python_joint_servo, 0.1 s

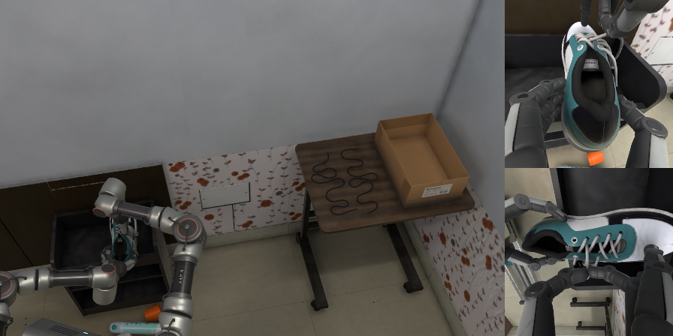R joints 103 33 -99 86 103 -90 63, 661 -231 538, -3 1 -100, 98 -19 -3, 0, tips 0 -9 128, 23 86 142, 0 6 131, -23 85 143. L joints 98 -8 -110 92 -153 68 14, 603 -184 470, 84 -34 -43, -38 -93 -1, 74, tips 0 48 145, 23 -41 147, 0 -43 146, -23 -48 147. Torso joints 187. Base. Camera -541 -318 2212, 60 -22 -77, -36 -93 -2
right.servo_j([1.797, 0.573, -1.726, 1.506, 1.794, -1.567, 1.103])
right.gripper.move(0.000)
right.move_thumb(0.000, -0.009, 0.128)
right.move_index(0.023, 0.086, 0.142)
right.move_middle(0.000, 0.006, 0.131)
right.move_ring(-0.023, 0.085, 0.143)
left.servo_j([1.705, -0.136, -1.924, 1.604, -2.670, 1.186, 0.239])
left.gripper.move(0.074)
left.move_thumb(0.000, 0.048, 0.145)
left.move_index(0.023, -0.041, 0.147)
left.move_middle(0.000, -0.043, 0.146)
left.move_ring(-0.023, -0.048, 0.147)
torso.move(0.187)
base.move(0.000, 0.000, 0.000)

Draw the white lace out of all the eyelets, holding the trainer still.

right.servo_j([1.818, 0.630, -1.743, 1.529, 1.803, -1.573, 1.066])
right.move_thumb(0.000, -0.002, 0.124)
right.move_index(0.023, 0.086, 0.141)
right.move_middle(0.000, -0.007, 0.123)
right.move_ring(-0.023, 0.089, 0.140)
left.servo_j([1.703, -0.138, -1.925, 1.601, -2.670, 1.185, 0.238])
left.gripper.move(0.059)
left.move_thumb(0.000, 0.023, 0.142)
left.move_index(0.023, -0.028, 0.145)
left.move_middle(0.000, -0.029, 0.145)
left.move_ring(-0.023, -0.035, 0.147)
